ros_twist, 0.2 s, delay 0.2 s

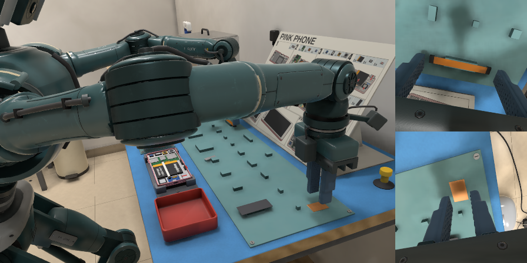R 550 -361 37, 0 0 -100, -5 -100 0, 25. L 573 96 28, 0 0 -100, 0 100 0, 91. Base. Camera 222 -735 376, 26 88 -40, 95 -31 -9

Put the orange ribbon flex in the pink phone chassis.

right_twist: {linear: {x: 0.000, y: 0.000, z: 0.000}, angular: {x: 0.00, y: 0.00, z: 0.00}}
right_gripper: {position: 0.025}
left_twist: {linear: {x: -0.001, y: 0.001, z: -0.016}, angular: {x: 0.00, y: 0.00, z: 0.00}}
left_gripper: {position: 0.091}
cmd_vel: {linear: {x: 0.000, y: 0.000}, angular: {z: 0.00}}
